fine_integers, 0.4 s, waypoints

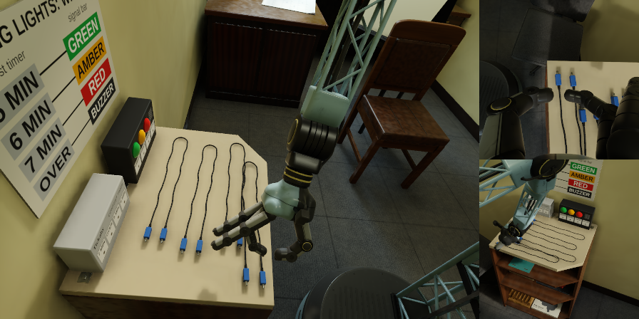R 554 73 54, 8 58 -81, 98 8 15, 17, tips 0 -22 158, 30 123 158, 0 19 160, -30 123 158. Camera 625 364 628, 7 -70 -71, -97 -21 11
55404,7315,5375,-17823,-20301,-7300,1726,0,-2164,15775,3034,12322,15841,0,1891,15989,-3034,12321,15842

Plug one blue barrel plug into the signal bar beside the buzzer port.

56011,9019,701,-17894,-20305,-7347,1768,0,-2142,15794,3034,12465,15661,0,2001,15990,-3034,12464,15661
